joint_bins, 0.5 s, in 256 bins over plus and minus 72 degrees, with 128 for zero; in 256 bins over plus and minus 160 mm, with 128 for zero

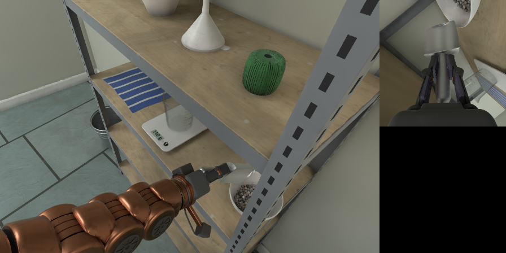R joints 61 6 19 28 126 5 129, 378 -594 174, 68 -63 -36, 12 59 -80, 18. Torso joints 478. Camera 56 -535 665, 69 5 -73, 10 -99 4

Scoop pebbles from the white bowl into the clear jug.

130 128 126 129 139 129 132 0 128
